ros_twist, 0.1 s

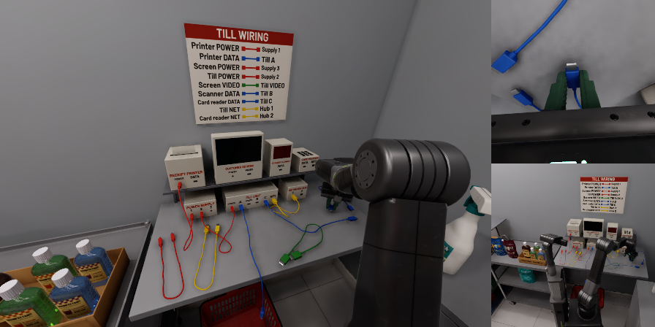R 510 400 950, 20 16 -97, -60 80 1, 16. Base. Head 60 24. Camera -122 82 1426, 46 79 -41, 86 -51 0

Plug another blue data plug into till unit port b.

twist: {linear: {x: -0.006, y: 0.004, z: 0.142}, angular: {x: 0.00, y: -0.01, z: -1.03}}
gripper: {position: 0.000}
cmd_vel: {linear: {x: 0.000, y: 0.000}, angular: {z: 0.00}}
head: {pan: 0.00, tilt: 0.00}
